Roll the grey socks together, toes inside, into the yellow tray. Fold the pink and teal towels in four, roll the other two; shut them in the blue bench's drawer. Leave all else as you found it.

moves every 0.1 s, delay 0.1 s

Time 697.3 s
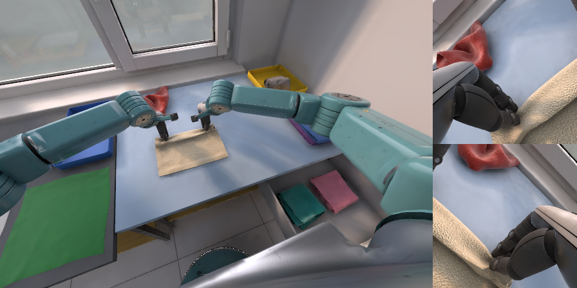C554 R487616356497600492460506592000t516534625i521548625m504549625e569563317 L449616343509599488529486405000t516464626i522449626m504449625e406554268 E480554

Rt501516495
Ri499491496
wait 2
R500502503 L499501503502500501500
R498501507501500500500 L498500506504500502500
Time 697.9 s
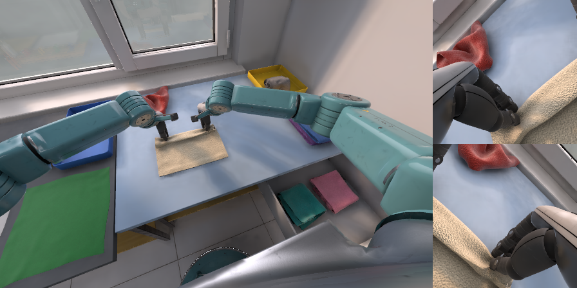C554 R487616356497600492460506592000t516535625i522548625m504549625e569563316 L449616343509599488529486405000t516464626i522449626m504449625e406554268 E480554

R496500512 L496499511506500502500
R495499514502500501500 L495498513508500502500
R496497512505500502500 L496497509511500503500
R497496507509500504500e505500499 L499496502514500504500e491501494
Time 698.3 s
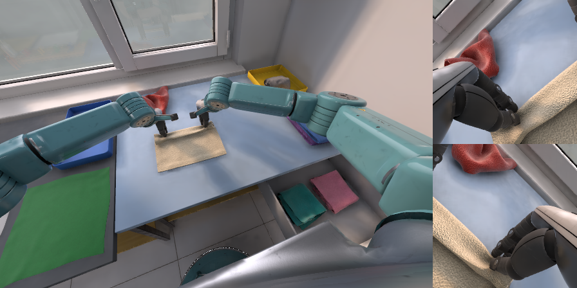C554 R486615360497600494460505592000t516535625i522549625m504549625e567562317 L447615347507600496529494405000t516464626i522449626m504449625e406555268 E480554

R500495501513501506500 L501495497516500505500
R502494496516500507500 L502495495516500505500
R503496493516500507500 L503496492516500505500
R503497491516500507500 L504497491517500505500
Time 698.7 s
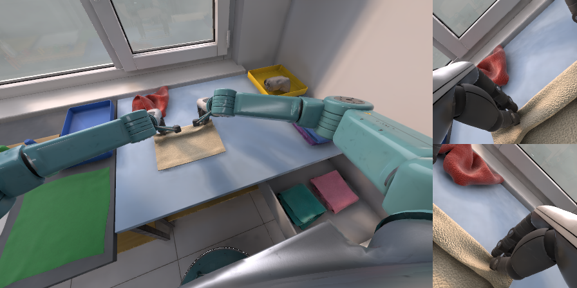C554 R485613361488598514461482590000t516535625i522549625m504549626e571564315 L447612347499598520529520406000t516463626i522449626m504449625e402556265 E480554

R504498490516500507500 L504498490517500505500
R504499490517500507500 L504499489516500505500e497512492
R504500489517500507500 L504500489516500505500e499512493
R505500488516500507500 L504501488516500505500
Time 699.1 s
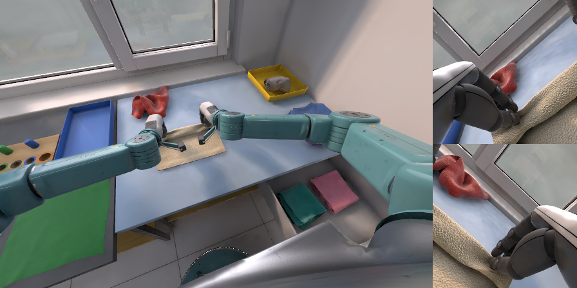C554 R487611358478590537464458583000t516535625i522549625m504549626e578570310 L448611344492590543526544414000t516463626i522449626m504449625e400562261 E480554

R505501487516500507500e510515486 L504503487516500505500
R505503486517500507500e508515485 L505503487517500505500
R506505485516500507500 L505505485516500505500
R506507484514500506500 L506507484514500505500
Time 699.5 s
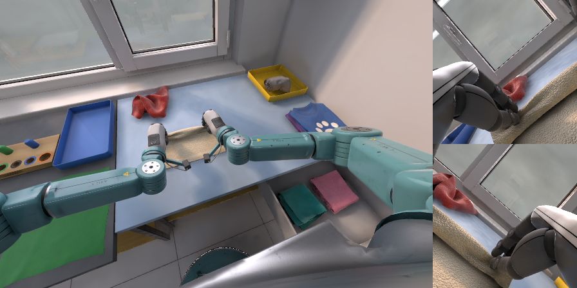C554 R488611353470577557470436571000t516536625i522549625m504549626e583577304 L450611339486576563522565427000t515463626i522449626m504449625e400568257 E480554

R505508487510500504500 L505508488509500503500i498511496
R503508492 L503507493504500501500
L501504497
hold
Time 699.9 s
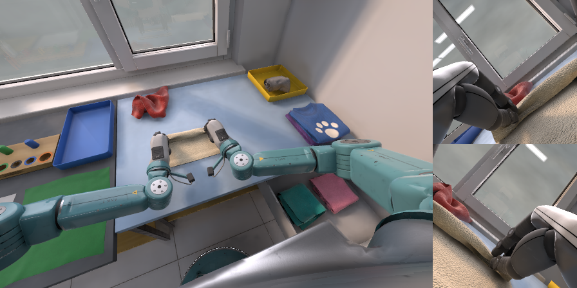C554 R490614349466568565473427563000t516536624i522549625m504549626e585582299 L452614335484568571520573435000t515460625i521452625m504449625e402574255 E480554

hold
R500501500
hold
R501501498 L500501498
R502501497 L501501496
R502501496 L501501496
R502501496 L501501496
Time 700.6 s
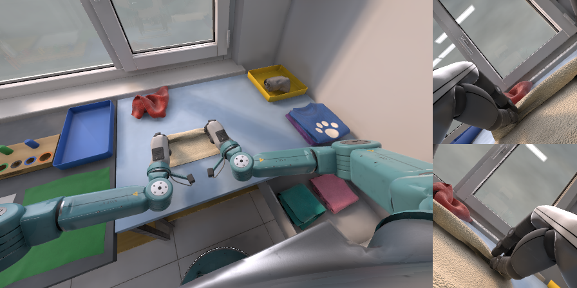C554 R490614348466568565473427563000t516536624i522549625m504549626e585582298 L452614334484568571520573435000t515460625i521452625m504449625e402575254 E480554

hold
hold
hold
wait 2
R500499501494500497500t500512496i498491497m501497498 L499499501493499498500t501487495i500506497m501503498e497492504
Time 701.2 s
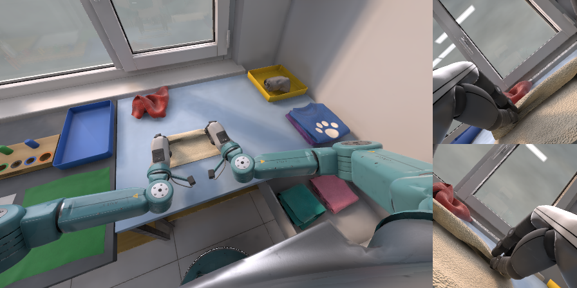C554 R491614347466568565473427563000t516536625i522549625m504549626e585583298 L452614333484568571520573435000t515460625i521452625m504449625e402575254 E480554

R499498502487500494500t500504498i499501499m500505499 L499497502487499496500t501497498i500496501m500496500
R500497502484500493500t499495500i499513501m500510499 L500496501484500495500t500509499i501486501m500488500
R500498500484500493500t500492500i500513500m500515500 L500498500483501495500t500513500i501483502m500488500
R500499500484500493500t500491501i500517500m500513501e496485514 L501498500483500495500t500511500i500483500m500489500
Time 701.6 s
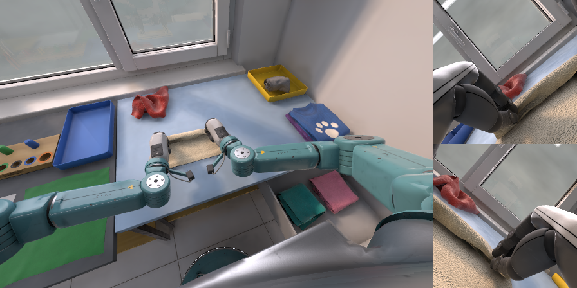C554 R491614347471579554469439573002t515536624i521552626m504554625e585579301 L452614333487579560524561425000t515461624i521449626m504444625e400571255 E480554

R500499500484500493500i500514498m500508500 L501500500483500495500i499490499m500495500
R500500500484500493500t500498500i500506500m500503500 L501500500483500495500i499496499e497486507
R500501499483500493500i500499500 L500501500483500495500
R499501500483500493500 L500501501484500495500i500501500
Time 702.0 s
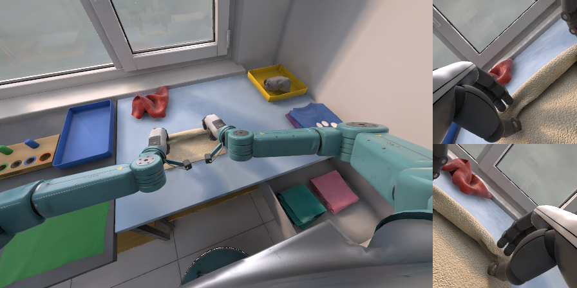C554 R491614346480592534464460584025t515528625i521569625m504566625e584574306 L453614332493592539527539412024t515472624i521433625m504434625e399566257 E480554

R499501501484500493500i500498500 L499501501484500495500
R499501502484500493500i500499500 L499501502483500495500e501486508
R499501502485500494500 L499501502484500495500
R500500501490500496500 L500500502490500496500
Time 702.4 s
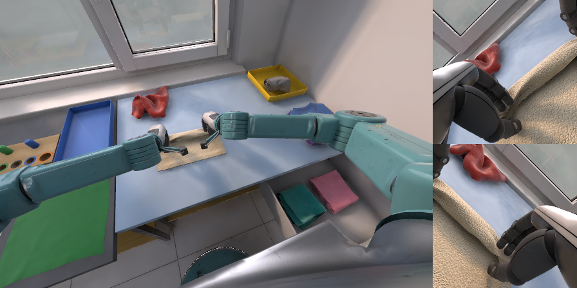C554 R491615346489599512461485591024t515528624i521567626m504567625e580569311 L453615332500599516529515405023t515472624i521435625m504434625e399561260 E480554

Ri500499500
L500500500499500500500i501499501
Ri500498500 Li501498501m500500501
Ri500498499 L500501500
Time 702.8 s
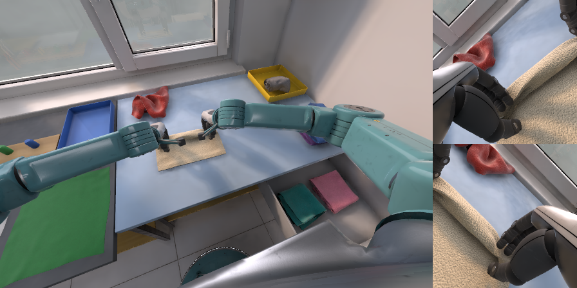C554 R491614346493600503460494592024t515528624i521567626m504567625e578567312 L453615332503600507529505405023t515472624i521435625m504434625e399559262 E480554

hold
R500501500
R500498501498500499500 L499497501498500499500i500498500
R499494503496500498500 L498493503496500499500
R498489508494500497500 L496489507494500498500
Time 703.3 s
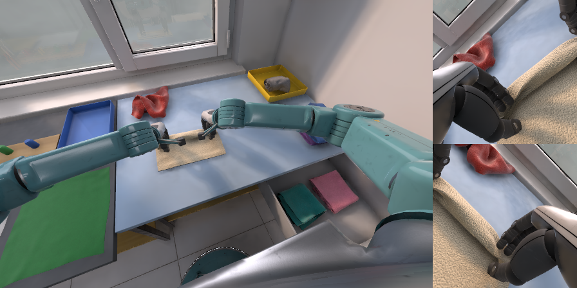C554 R491614346493600502460496592023t515528624i521566625m504566625e577567312 L453614332504600506529504404024t515472624i522434626m504434626e399559262 E480554

R497486512492500497500i500500501 L495487511492500498500i499499500
R495488515491500497500i500501501 L494488515491500497500i499500499m500500499
R493491517492500497500 L495491517491500497500
R494494515493500497500e484489508 L495494515493500498500i500501500
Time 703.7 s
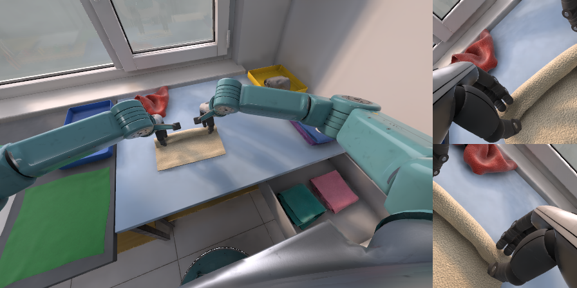C554 R490610349497600493460505592023t515528624i521566625m504566625e573563315 L451610335506600497529495405024t515472624i521433626m504434626e400555264 E480554

R496496511495500498500 L496496511495500498500
R498498506 L498497506497500499500
R499499502
R500500500500500500500
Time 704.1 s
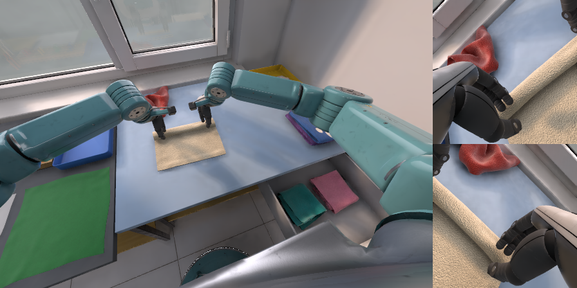C554 R488607354501599484461515591024t515528624i521566626m504566625e568560318 L449607340510599486529484406024t515472624i521434625m504434625e404552267 E480554

hold
hold
hold
hold
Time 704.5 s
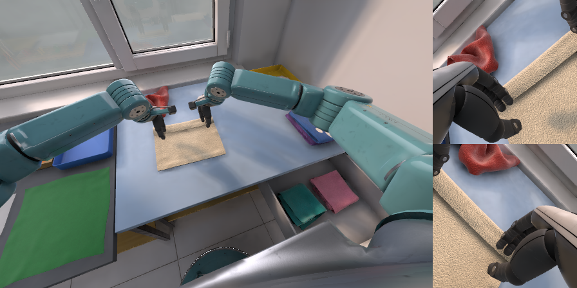C554 R488607354501599484461515591024t515528624i521566626m504566625e568560318 L449607340509599486529484406024t515472624i521434625m504434625e404552267 E480554

hold
R499500503500501500500t500501500i500499500m500499500 L498500504t501499500i500501500
R497500506 L497501508501501500500t501495499i500504499m500501500
R495500511500501500500 L496501512501502500500t500499500i500501500m500501500
R494501514501502500500 L494501515t500495499i500503499m500502500
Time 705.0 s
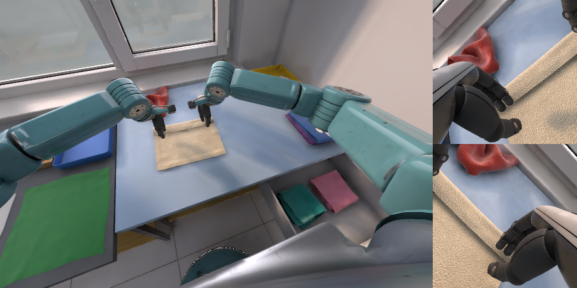C554 R488607355501599484461515591023t515528624i521566626m504566625e567559318 L449607341509599486529484406023t515472624i521434625m504434625e404552268 E480554

R494501516 L493500518501502500500t500502501i500499501m500500501
R494501516501502500500 L494500518501502500500e508495506
R495501516501502500500 L493500517501502500500
R494502515501502501500 L493501517
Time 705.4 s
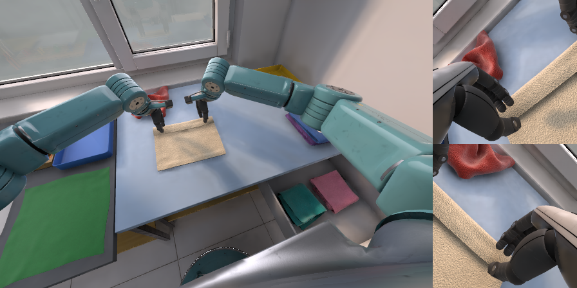C554 R485608362501599484464515592022t515528624i521565626m504566625e562559319 L446608348509599487526485405020t515470624i521435626m504434626e407552270 E480554

R495507512502502501500 L494506515502501501500
R497512508503501501500 L496511511503501501500
R499516504504500501500 L498515507504501501500
R499515501504500502500 L499517503504500501500
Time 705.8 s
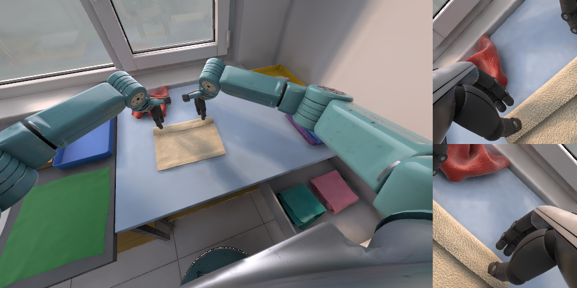C554 R483610367499599486466513593022t515528624i521565626m504566625e558560318 L444609354508599489524487404022t515471625i521435626m504434626e411552272 E480554

R500513499504500501500 L500515500504500501500
R501510499503500501500 L500510499504500501500
L500506499
hold
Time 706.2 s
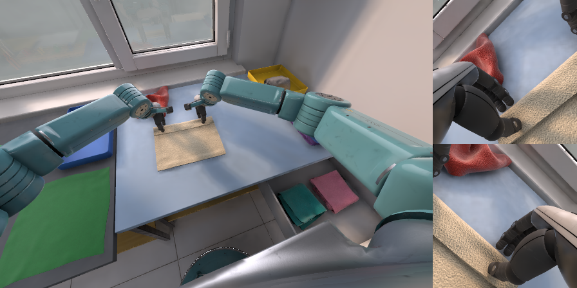C554 R483616367497600492466507594022t515529624i521565626m504566625e560563317 L444616356507600495524493403022t515471625i521435626m504434626e411556271 E480554

R500501500
hold
Rt499499500
Rt499504500i500494500m500495500 Lt500495500i500507500m500506500
R500501499501500500500
Rt500504500i500493500m500495500 Lt500495500i500507499m500507499
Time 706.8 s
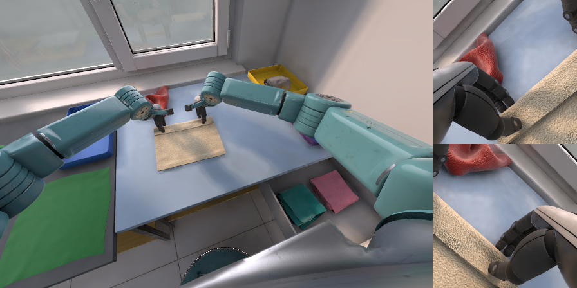C554 R483616367497600492466507594018t515530624i521562626m504563625e560564317 L443616355506600495524494403017t515470625i521438626m504437626e411556270 E480554

Rt500505500i500493500m500495500 Lt500495500i500508499m500507499
Rt500505500i500493500m500495500 L500501500t500494499m500506499
Rt500506500i500492499m500494500 Lt500493500i500506500m500506500
Rt500507499i500491498m500494499 Lt500493499i500507499m500506500
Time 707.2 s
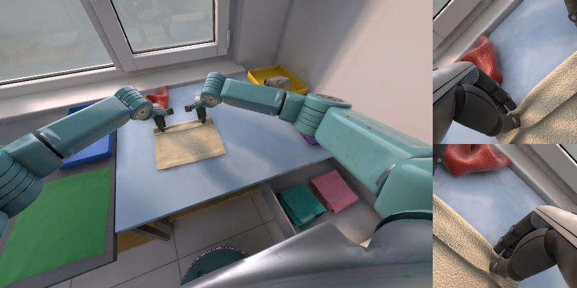C554 R483616367497600493466506594009t515533625i521556627m504558626e560564317 L444616355507600495524494403007t515467625i521445626m504444626e411556270 E480554

Rt500508499i500492498m500494499 Lt500493500i500507499m500506500
Rt500503499m500494500 Lt500497499i500507498m500507499
Ri499498499m500495500 Lt500492498i499505499m500503499
Ri499498499m500494499 Lt501485495i499509497m501505497
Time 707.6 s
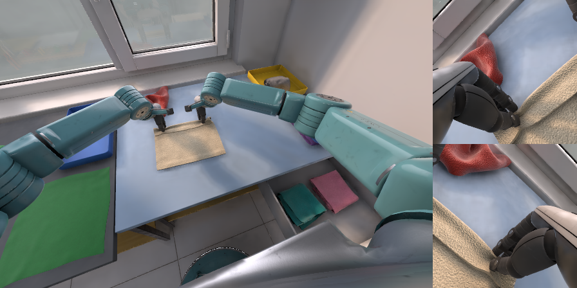C554 R483616367497600493466506594003t515534626i522551626m504552626e560564317 L444616355507600495524494403001t515466626i522449626m504449627e411556270 E480554

Rt500512497i499494498m500498498 Lt502479493i498512495m501506496
Rt501518495i499491497m501497497 Lt502477492i499512495m501507496
Rt502523493i499488495m501496497 Lm500506497
hold
Li497512495
R501501500m500494497 L500501499
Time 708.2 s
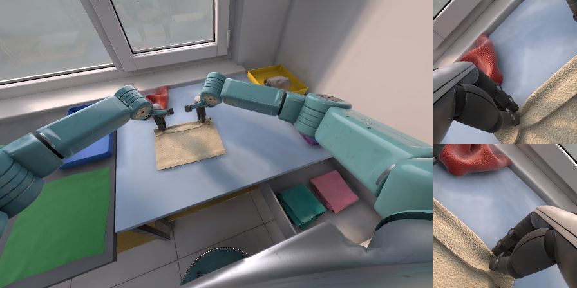C554 R483616367497600493466506594001t516535625i524551626m505551625e560564317 L444616355507600495524494403000t516464625i523450626m504451625e410556270 E480554

hold
hold
R500502499
L499502499
R501501499
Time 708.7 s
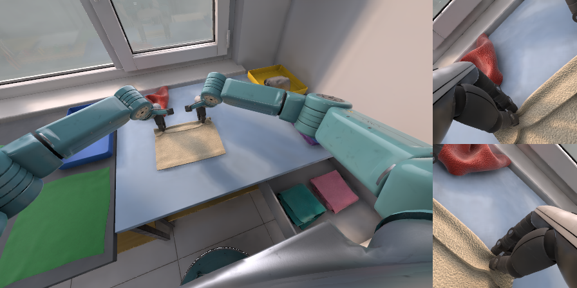C554 R483616367497600493466506594000t517535625i524551626m504550625e560564317 L444616355507600496524494403000t514463625i521450626m504451625e410556270 E480554

L500502499
hold
L500502499
hold
hold
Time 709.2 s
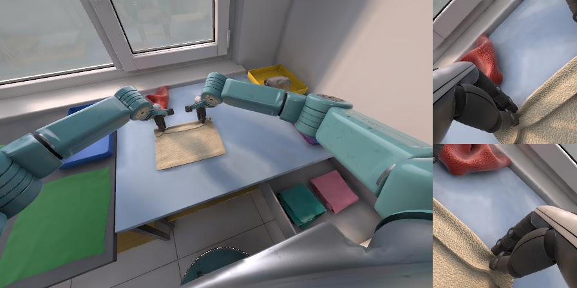C554 R483616367497600493466506594000t517535625i524551626m504550625e561564317 L444616355507600496524494403000t514463625i521450626m504451625e410556270 E480554

R500498500501500500500 L500498500501500501500
R500495500503501501500 L500495500503501501500
R500492500508501503500e509498500 L500492500508501502500
R500490499512500504500 L499491499513500503500
R500490499515500505500t500521493 L500491499515500504500
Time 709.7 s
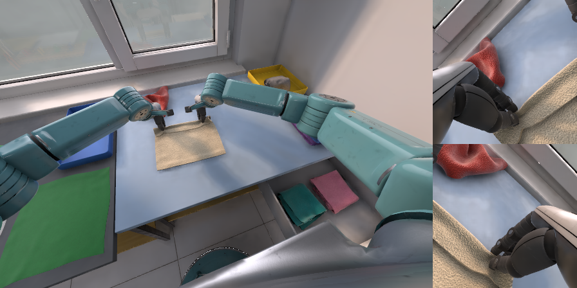C554 R483614367495600498467500594000t517535625i524551626m504550625e562563317 L444614355505600501523500403000t514463625i521450626m504451625e408556269 E480554

R500492498516500506500 L500492498516500504500e487504490
R501494496516500506500 L501494496516500504500
R502496494516500506500 L502496494516500504500
R502498493515500505500 L502497493516500504500
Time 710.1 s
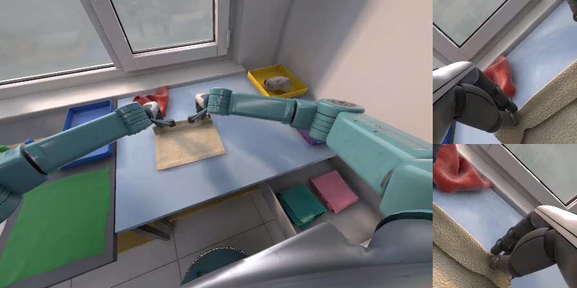C554 R483610367487597521468476592000t517536625i524552626m504551625e569566315 L444610355499597524523523406000t514463625i521450626m504451625e402558265 E480554

R503498493515500505500 L502498492516500503500
R503499491516500506500 L502499492516500504500
R503501490516500506500i495485494 L503501491517500504500e497516489
R503503490516500505500 L503503489517500504500
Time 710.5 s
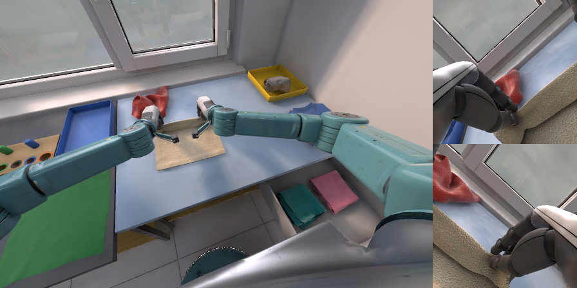C554 R484609364479589542470454584000t517537625i524552626m504551626e574573310 L444609353494589546521546414000t514463625i521449626m504451625e400565259 E480554

R504504488515500505500e507514488 L503504488516500504500
R504505486514500505500 L504506486514500504500
R504506486512500504500 L504507485512500503500
R504508485509500503500 L504508485509500502500
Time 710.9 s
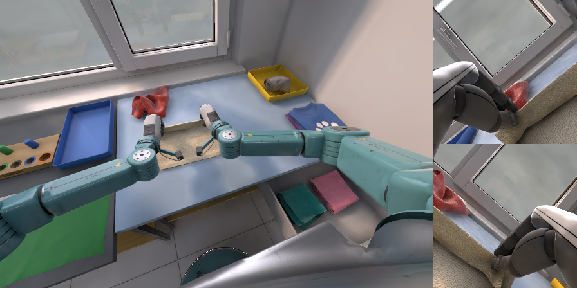C554 R485610360473576560475435571000t514537625i518553626m504551625e577579305 L446610348489575565518566427000t514463625i521449626m504451625e400572254 E480554

R505508485507500503500 L505507485507500502500
R505507485 L505507485
R505507485 L504506486
R504505488 L503505488
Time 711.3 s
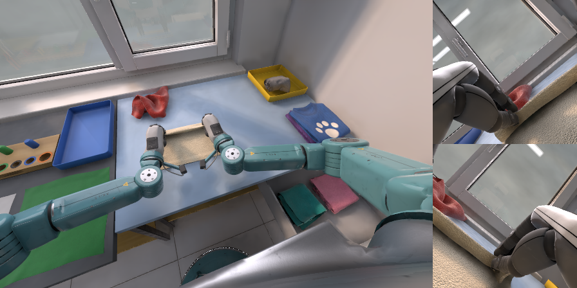C554 R487612354470568567477427564000t514537625i518553626m504551626e579583300 L448612342488568572516573434000t515463625i521449626m504451625e400577250 E480554

R503504492 L503503491
R501502496 L501502495
R500501498
hold
